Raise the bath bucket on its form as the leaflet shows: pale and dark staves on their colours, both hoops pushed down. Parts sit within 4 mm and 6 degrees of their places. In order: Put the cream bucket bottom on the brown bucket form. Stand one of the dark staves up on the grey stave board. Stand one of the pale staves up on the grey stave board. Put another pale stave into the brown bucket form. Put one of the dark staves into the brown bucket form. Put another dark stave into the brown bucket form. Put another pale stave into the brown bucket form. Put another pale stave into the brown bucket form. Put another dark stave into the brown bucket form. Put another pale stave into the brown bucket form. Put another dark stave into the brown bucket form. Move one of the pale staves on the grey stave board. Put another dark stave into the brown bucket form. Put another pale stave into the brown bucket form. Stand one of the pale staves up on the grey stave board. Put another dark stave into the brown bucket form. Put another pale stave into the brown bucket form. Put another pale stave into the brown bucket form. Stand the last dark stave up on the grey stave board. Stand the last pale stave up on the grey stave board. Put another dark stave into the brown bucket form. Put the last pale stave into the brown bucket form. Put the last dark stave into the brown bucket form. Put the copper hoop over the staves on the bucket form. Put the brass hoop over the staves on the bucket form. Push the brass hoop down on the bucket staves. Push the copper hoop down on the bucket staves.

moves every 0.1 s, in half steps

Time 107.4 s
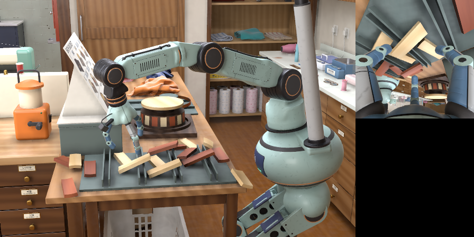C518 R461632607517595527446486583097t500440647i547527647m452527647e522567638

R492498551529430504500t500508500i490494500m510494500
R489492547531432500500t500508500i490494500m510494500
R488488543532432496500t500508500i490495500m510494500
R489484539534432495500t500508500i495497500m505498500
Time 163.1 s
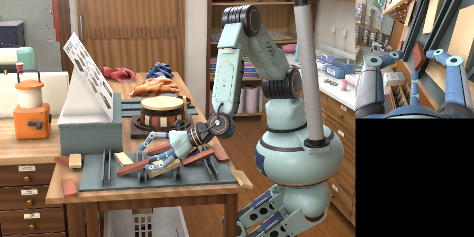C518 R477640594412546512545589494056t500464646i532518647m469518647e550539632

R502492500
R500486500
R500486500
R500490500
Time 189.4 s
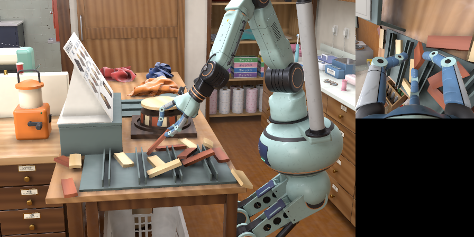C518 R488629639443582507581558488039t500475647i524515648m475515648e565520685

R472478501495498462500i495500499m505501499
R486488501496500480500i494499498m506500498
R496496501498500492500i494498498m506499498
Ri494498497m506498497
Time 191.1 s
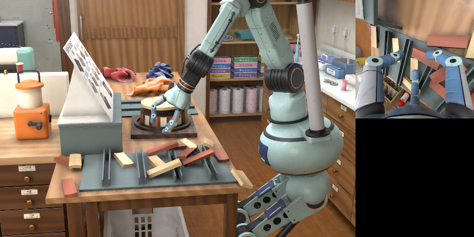C518 R486628639450587505586550488051t500466647i529517646m472517646e564520686

Ri501500501
hold
R500498500
R500492500
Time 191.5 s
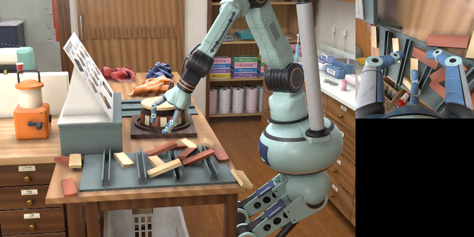C518 R486628639450587505586550488053t500466647i530517647m470517647e564520686

R500482500
R500468502
R500458502
R500454500
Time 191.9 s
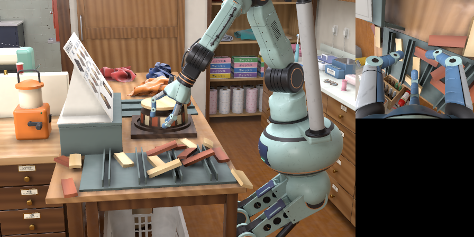C518 R486621639450587505586550488053t500466647i530517647m470517647e567518688

R500462500
R500474500
R500488500
R500494500
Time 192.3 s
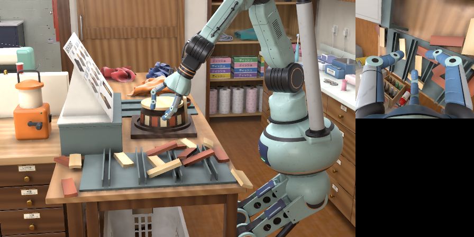C518 R486616639450587505586550488053t500466647i530517647m470517647e569517690

R500498500
hold
hold
hold
R508512500503494514500t500498500i501501500m499501500
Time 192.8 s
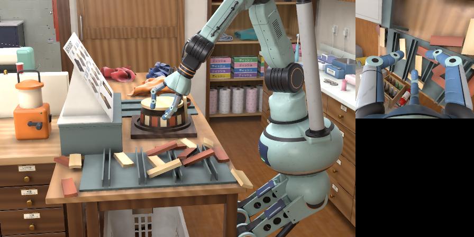C518 R486616639449586505585551488053t500466647i530517647m470517647e569517690

R518526500504486530500
R526534499503480538500
R530538498502478542500
R530542496501476547500
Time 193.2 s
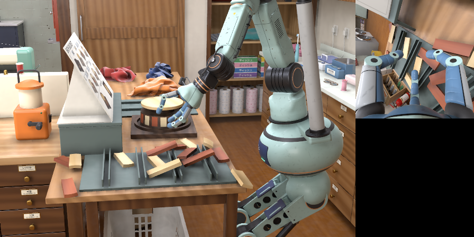C518 R491623639426568499568574502056t500464647i531518647m469518647e571516690

R532546496498474551500
R531546494494474550500
R525538493493478538500
R515526493494486524500
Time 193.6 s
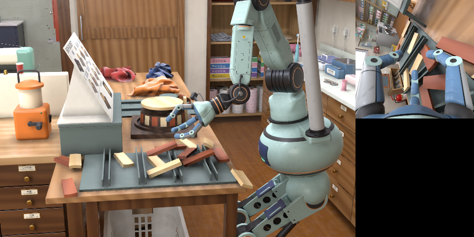C518 R497631638411542483542591508056t500464647i531518647m469518647e564522679

R506514497496494513500
R502508500
hold
hold
hold
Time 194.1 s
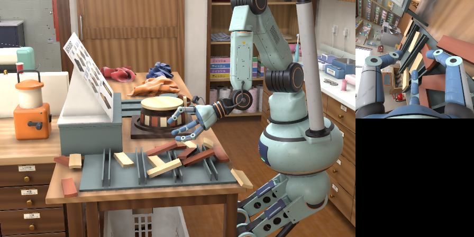C518 R497632637410539481538592508056t500464647i531518647m469518647e562525675

R499510504502500498500
R499520506
R499526506501500496500
R499526506
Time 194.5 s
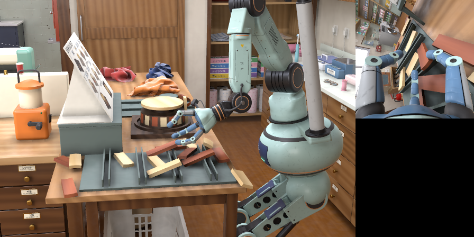C518 R497636638411541482540591509056t500464647i531518647m469518647e560527674

R499520504
R500512500
hold
hold
hold
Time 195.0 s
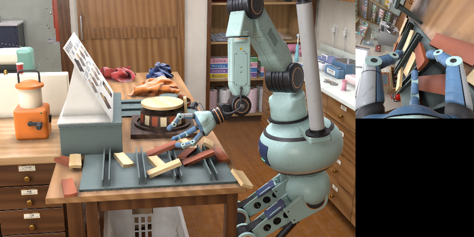C518 R497639639411541482540591509056t500464647i531518647m469518647e558529673

R500504500
R500508500
R500512500
R502514500
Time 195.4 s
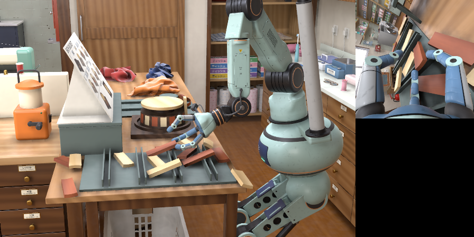C518 R497641639411541482540591509056t500464647i531518647m469518647e557530671

R502512500
R500508500
hold
R500502500
Rt500506500i495497500m505497500
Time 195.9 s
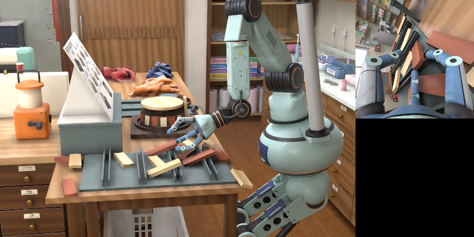C518 R497642639411541482540591509056t500464647i531518647m469518647e556531670

Rt500512500i490494500m511494500
Rt500512500i490494500m511494500
Rt500503499i496498499m504498499
Rt500501499i493497497m506497497
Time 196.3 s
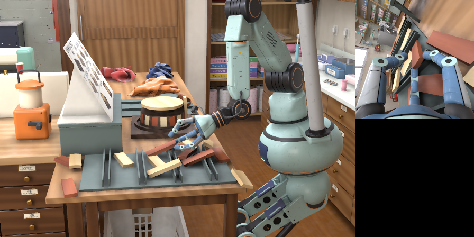C518 R497642639411541482540591509039t500475646i526513648m475513648e556531670

Rt500504497i489495494m511495494
Rt500506498i488494495m512494495
Rt500505498
Rt500502499
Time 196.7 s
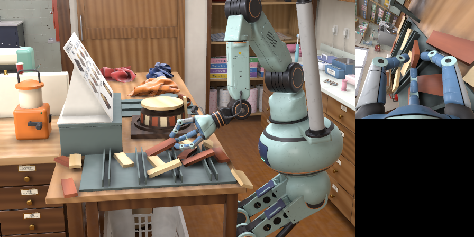C518 R497642639411541482540591509025t500480644i518509644m482509644e556531670

Rt500504499i492497498m508497498
Rt500504499
Rt500495503i506504504m494504504
Rt500498502i502501502m498501502
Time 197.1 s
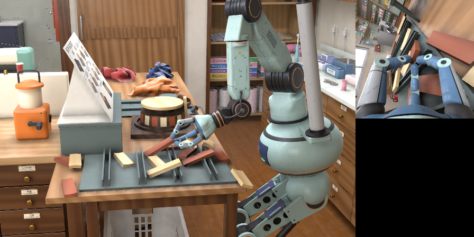C518 R497642639411541482540591509015t500482644i512507643m488507643e556531670

Rt500495502i505503503m495503503
Rt500502499i497498499m503498499
Rt500499501i504502502m496502502
hold
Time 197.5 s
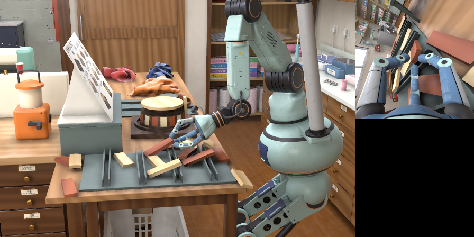C518 R497642639411541482540591509021t500480645i515509645m485509645e556531670

hold
hold
hold
Rt500488500i511506500m489507500
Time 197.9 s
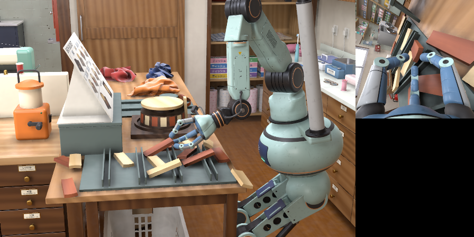C518 R497642639411541482540591509027t500478646i519511646m481511646e556531670

Rt500486500i512507500m487507500
Rm489506500
Rt500495500
hold
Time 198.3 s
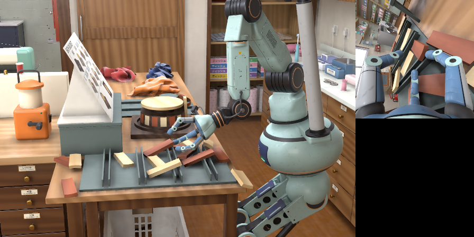C518 R497642639411541482540591509055t500465646i530518646m469517647e556531670

hold
hold
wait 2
R500498500
hold
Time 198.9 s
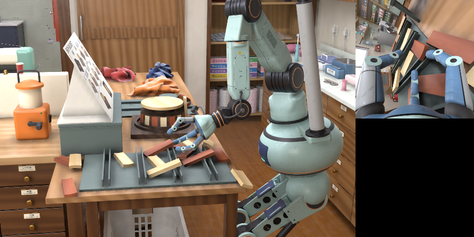C518 R497642639411541482540591509056t500464646i531518646m469518647e556531670

R500498500
R500494500
R500488500
R500486500
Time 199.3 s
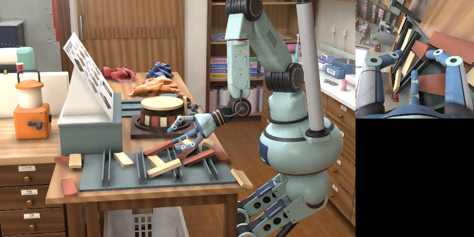C518 R497641639411541482540591509056t500464646i531518646m469518647e557530671

R500486500
R500492500
R500496500
hold
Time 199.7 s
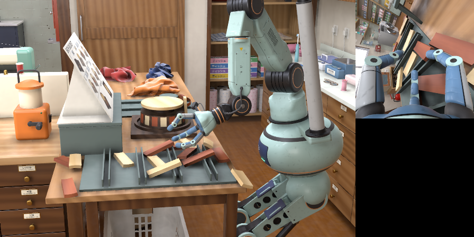C518 R497639639411541482540591509056t500464646i531518646m469518647e558529673

hold
hold
Rt500492500i507504500m493504500
hold
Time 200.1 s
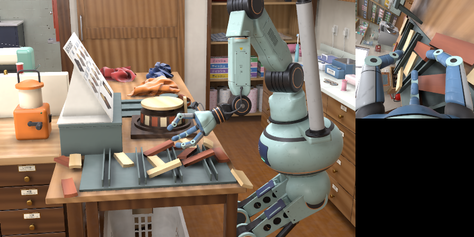C518 R497639639411541482540591509059t500462646i532519647m467519647e558529673

hold
hold
hold
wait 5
R500498500
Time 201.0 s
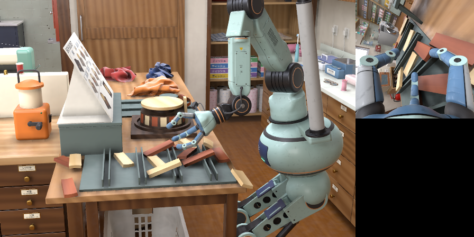C518 R497639639411541482540591509071t500456646i538522646m462522647e558529673

R500494500
R500482500
R500468500
R500458500
